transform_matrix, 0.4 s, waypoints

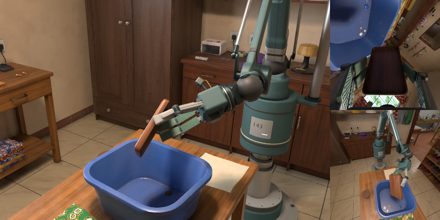R 1060 -96 292, 66 -67 -34, 65 29 70, 119. Camera 1846 380 760, -79 -46 -41, -51 86 1
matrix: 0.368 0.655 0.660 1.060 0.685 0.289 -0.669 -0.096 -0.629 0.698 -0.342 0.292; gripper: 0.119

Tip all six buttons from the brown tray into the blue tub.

matrix: 0.392 0.696 0.602 1.038 0.818 0.036 -0.574 -0.094 -0.422 0.717 -0.555 0.302; gripper: 0.110
